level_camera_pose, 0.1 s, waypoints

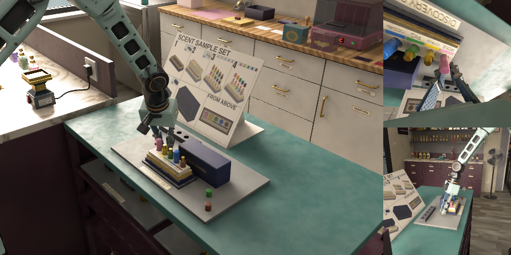R -76 607 940, 7 94 33, -98 0 19, 15. Camera 645, 0 50 87, 100 -1 0
R481652485507594533402500519015

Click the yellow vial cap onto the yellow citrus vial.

R481643485506594533402500518007
